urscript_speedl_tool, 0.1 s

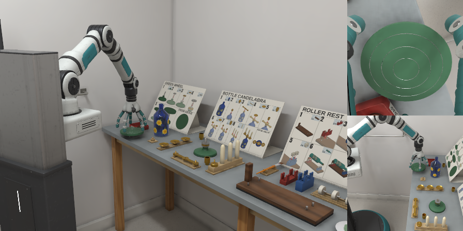R -238 534 1801, 0 100 0, -77 0 64, 156, tips 0 -86 147, 82 -27 147, 50 70 147, -51 69 147, -81 -26 147. Camera 601, 0 25 97, 100 -1 0

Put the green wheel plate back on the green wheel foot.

speedl(in_tool([-0.001, 0.000, 0.074, -0.03, 0.03, -0.04]), a=5)
rq_move(20)
set_thumb([0.000, -0.015, -0.004])
set_index([0.014, -0.004, -0.004])
set_middle([0.004, 0.011, -0.004])
set_ring([-0.009, 0.014, -0.004])
set_little([-0.015, -0.004, -0.004])
